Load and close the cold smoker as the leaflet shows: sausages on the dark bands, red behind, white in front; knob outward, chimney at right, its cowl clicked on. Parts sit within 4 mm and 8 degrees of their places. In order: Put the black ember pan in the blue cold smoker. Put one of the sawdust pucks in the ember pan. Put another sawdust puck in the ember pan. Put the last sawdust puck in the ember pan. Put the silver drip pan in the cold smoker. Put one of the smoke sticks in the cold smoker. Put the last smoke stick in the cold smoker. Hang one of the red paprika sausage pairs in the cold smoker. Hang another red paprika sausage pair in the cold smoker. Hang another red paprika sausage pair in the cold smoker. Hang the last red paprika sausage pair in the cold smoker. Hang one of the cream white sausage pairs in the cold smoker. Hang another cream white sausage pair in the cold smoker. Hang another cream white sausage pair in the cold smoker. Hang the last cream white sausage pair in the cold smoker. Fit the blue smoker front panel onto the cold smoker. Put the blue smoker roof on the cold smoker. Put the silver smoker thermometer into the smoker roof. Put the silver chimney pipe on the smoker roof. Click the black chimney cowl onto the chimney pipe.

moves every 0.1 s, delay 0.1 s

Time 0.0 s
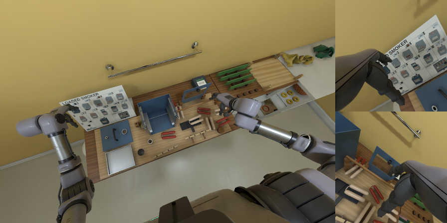C569 R578663322500600500466500594096t515488623i526605624m505606625r484606622l460602603e644598242 L365659301500600500534500406096t515512623i526395624m505394625r484394622l460398603e413636213

hold
B499498497
B498493489
B496485478
B494477467
B492471457
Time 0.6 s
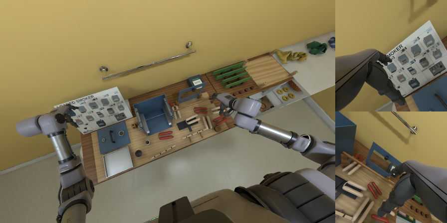C568 R586661321500600500469500595096t515488623i526605624m505606625r484606622l460602603e650596239 L373657307500600500531500405096t515512623i526395624m505394625r484394622l460398603e417634217

B489465448
B487459439
B486455433
B484452426
B483450423
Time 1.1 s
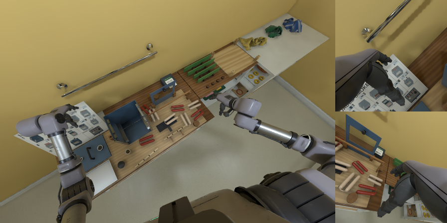C569 R584661321500600500469500595096t515488623i526605624m505606625r484606622l460602603e644596243 L371657306500600500531500405096t515512623i526395624m505394625r484394622l460398603e413634213

B482447420
B483448422
B483448421
B483449423
B484452428
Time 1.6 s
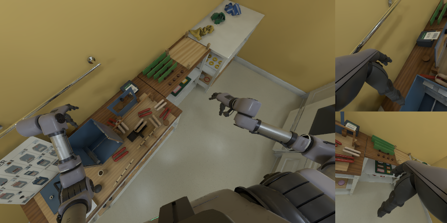C569 R587661319500600500472500596096t515488623i526605624m505606625r484606622l460602603e649596235 L374657310500600500528500404096t515512623i526395624m505394625r484394622l460398603e416635219

B486457434
B488462441
B489466449
B491471457
B494479468
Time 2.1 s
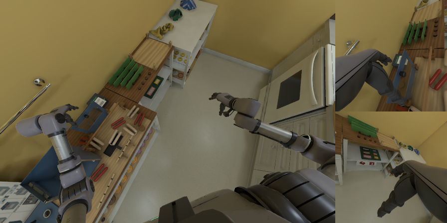C569 R583662317500600500470500595096t515488623i526605624m505606625r484606622l460602603e645597234 L370658305500600500530500404096t515512623i526395624m505394625r484394622l460398603e413635215

B497487479
B499494491
hold
hold
hold
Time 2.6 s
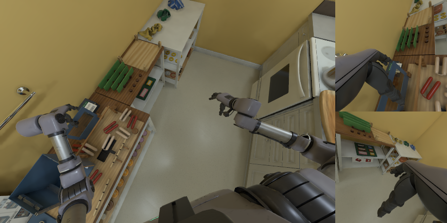C569 R576662320500600500467500594096t515488623i526605624m505606625r484606622l460602603e642597240 L364658301500600500533500406096t515512623i526395624m505394625r484394622l460398603e410635212

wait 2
Lm500504500
Lm500524497r501516501l501505502
Lm500550480r504544492l506528506
Li500501500m500553456r505561465l512556490
Lm500532458r503545448l511556461
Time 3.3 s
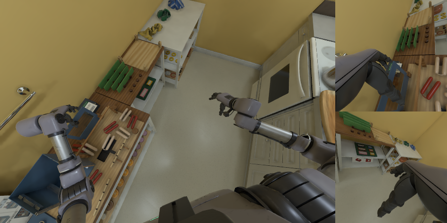C569 R577662320500600500467500594096t515488623i526605624m505606625r484606622l460602603e642597240 L364658301500600500533500406082t515512623i526395624m505436612r487429618l465419609e410635212

Lm500511476l505530454
Lr500501481l500505472
Lm500501495r500499493l500500491
Lt500499500i500504501m500500496l500500496
L507506492501496498500t500496501i499509501
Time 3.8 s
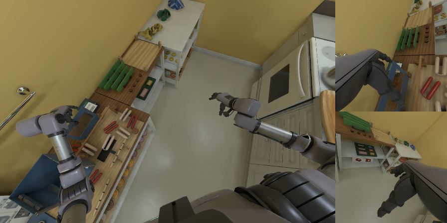C569 R577662320500600500467500594096t515488623i526605624m505606625r484606622l460602603e642597240 L364658301500600500533500406071t515512623i526396625m505457576r489460567l473463562e410635212

L517514482503492495500t500493501i499511501
L527524471504487493500t500491501
L533529465506484491500t500490500i500505500
L534533462507482490500t500495500i500504500
L532536459507480489500t500495500i500503500
